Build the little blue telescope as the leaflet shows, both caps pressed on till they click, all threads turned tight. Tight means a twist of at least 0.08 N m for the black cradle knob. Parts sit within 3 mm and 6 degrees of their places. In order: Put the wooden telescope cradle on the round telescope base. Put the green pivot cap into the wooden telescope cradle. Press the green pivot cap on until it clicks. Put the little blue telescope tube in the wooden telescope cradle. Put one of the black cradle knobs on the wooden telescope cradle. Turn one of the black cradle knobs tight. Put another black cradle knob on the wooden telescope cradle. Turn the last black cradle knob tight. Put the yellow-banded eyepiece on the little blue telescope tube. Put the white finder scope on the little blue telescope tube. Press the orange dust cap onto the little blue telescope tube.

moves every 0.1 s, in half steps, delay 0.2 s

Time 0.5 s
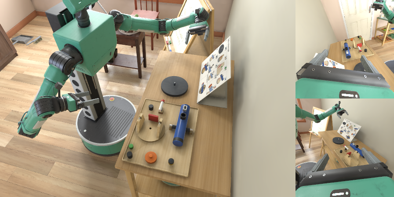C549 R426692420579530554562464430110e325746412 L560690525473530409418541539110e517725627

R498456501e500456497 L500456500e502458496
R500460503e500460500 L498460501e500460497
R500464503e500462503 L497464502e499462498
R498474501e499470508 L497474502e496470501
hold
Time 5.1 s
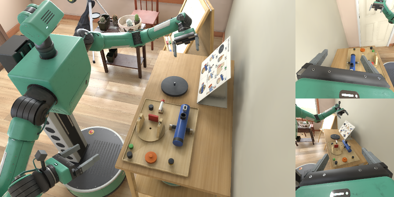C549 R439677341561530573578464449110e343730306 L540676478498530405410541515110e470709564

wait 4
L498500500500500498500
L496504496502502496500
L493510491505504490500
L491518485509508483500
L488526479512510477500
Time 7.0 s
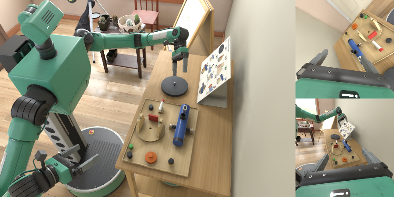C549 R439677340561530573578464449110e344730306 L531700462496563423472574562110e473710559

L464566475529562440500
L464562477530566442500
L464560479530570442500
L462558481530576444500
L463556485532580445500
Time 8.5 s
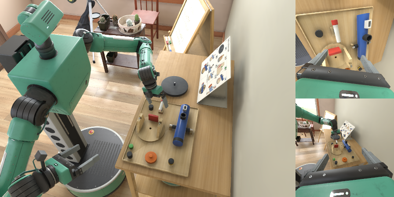C549 R439677340561530573578464449110e344730306 L503743446531593481572464440110e480711547

L469508494528560472500e505500488
L472506496528554476500e507498487
L474504498526550478500e505498490
L476502496523546480500e503500492
L478500498519538482500e504500494
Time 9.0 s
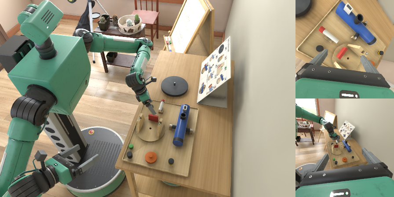C549 R439677340561530573578464449110e344730306 L495746444545588485514476404110e482711543

L482500499517532485500e504500494
L486500499515526489500e504498496
L486500499511522491500e500500496
L490498501508516493500e500500498
L494500502504508496500e500502500
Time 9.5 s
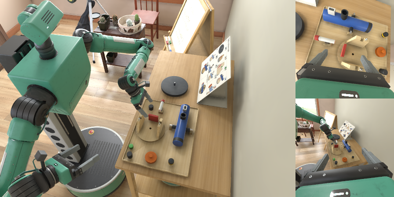C549 R439677340561530573578464449110e344730306 L490746443553583483477495403110e483710541

hold
L498498502500500500500
hold
hold
hold
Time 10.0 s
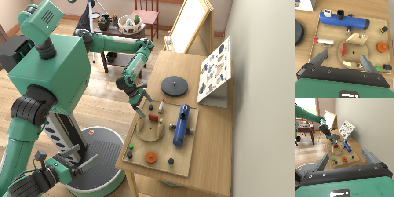C549 R439677340561530573578464449110e344730306 L489746442555582482469500405110e483711541

hold
hold
L496498502
L496498504
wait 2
L498498502500500500460
L498498502500500500460
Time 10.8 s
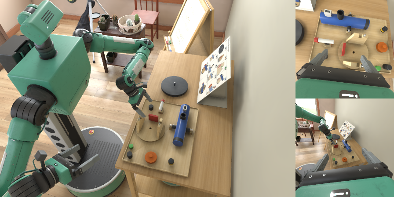C549 R439677340561530573578464449110e344730306 L489746443555582482469500405110e483711541

L498498502500500500460
L498500502500500500460
L500500502500500500463
hold
hold
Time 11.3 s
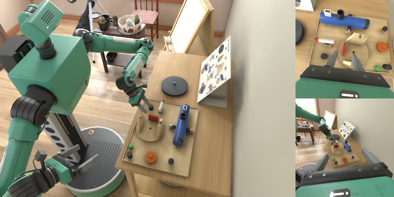C549 R439677340561530573578464449110e344730306 L489746443554582483469500405038e483710541

L508508501
L520524500
L532542497
L540554493
L537552491
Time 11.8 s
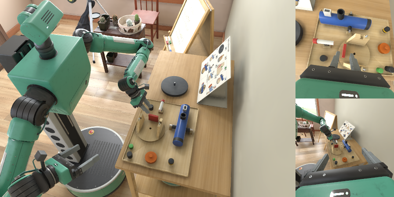C549 R439677340561530573578464449110e344730306 L492750442554582483469500405033e483711542

L529544492
L520530494498498500500
L514518497
L506512500
L502506502
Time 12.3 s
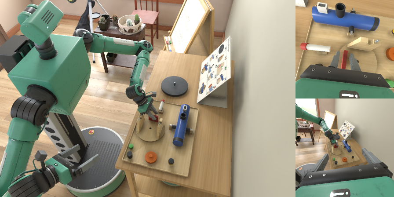C549 R439677340561530573578464449110e344730306 L501762440554582483470500405033e481715542

hold
L500498502
L498498502500500498467
hold
hold
hold
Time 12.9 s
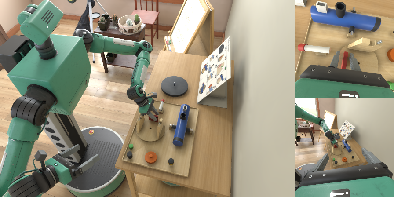C549 R439677340561530573578464449110e344730306 L502763440555582483470500405030e481716542

L500496502
L500488500
L500476500
L498462500
L496452502
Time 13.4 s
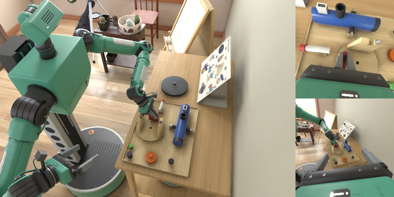C549 R439677340561530573578464449110e344730306 L502762440555582483470501405012e481715541

L498454502
L498470502
L500482502
hold
hold
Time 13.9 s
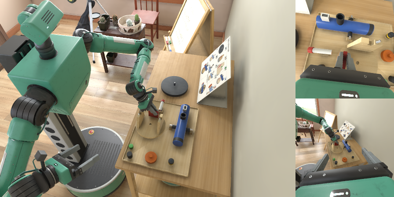C549 R439677340561530573578464449110e344730306 L502753440555582483470501405012e483711541

L498472502
L501444508
L510430531498498502500
L522434556498494502500
L532450580498494500500
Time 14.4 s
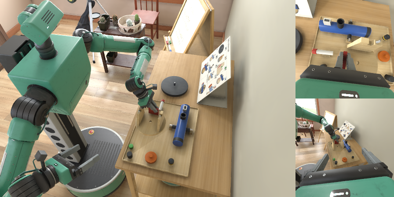C549 R439677340561530573578464449110e344730306 L502745441555582483470500405012e484708541

L537470593498496500500
L540482595498496500500
L540486597498494500500
L542488597500494498500
L540490597500494500500
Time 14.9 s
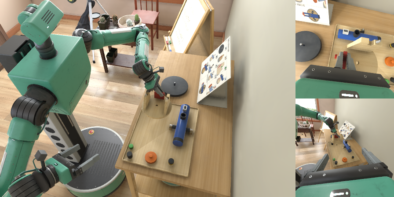C549 R439677341561530573578464449110e344730306 L512736463555582485474500403012e476698562

L540492595498494500500
L540496595
L537512591500496500500
L533526584500494500500
L520542555
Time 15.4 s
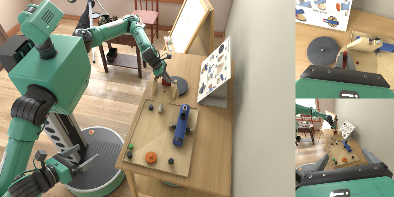C549 R439677341561530573578464449110e344730306 L524735490555582487478500402012e460690582

L508550525498496500500
L500542506
L498526500
L496510498
L496504500
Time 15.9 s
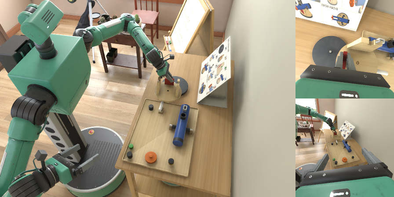C549 R439677341561530573578464449110e344730306 L528747500556582489482500402012e453691587

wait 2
L498500500
hold
L498500504
L508500523
L520500547
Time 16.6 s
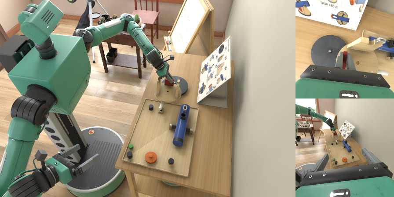C549 R439677341561530573578464449110e344730306 L528748500555583488482498402012e453691587

L532500570504500498500
L538502581
L541502587
L539500585
L529504566
